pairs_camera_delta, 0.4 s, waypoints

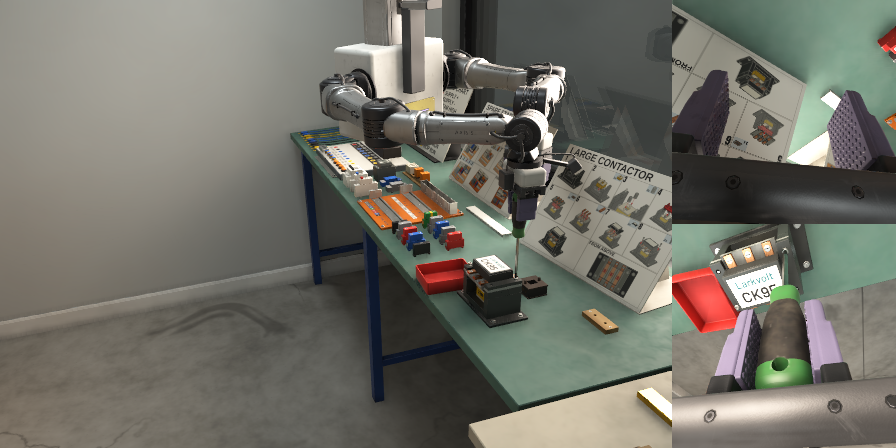R 391 -28 1257, 7 91 40, 15 39 -91, 31. L 459 -120 1440, 4 93 37, -70 -24 67, 75. Base. Camera 763, -7 -91 -40

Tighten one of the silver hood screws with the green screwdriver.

R: position x=-1 y=-6 z=-2 rotation rx=-0.9 ry=-11.3 rz=-5.0 grip=-31 | L: position x=-1 y=+0 z=+0 | base forward=+0 left=+0 turn_left=+0.0
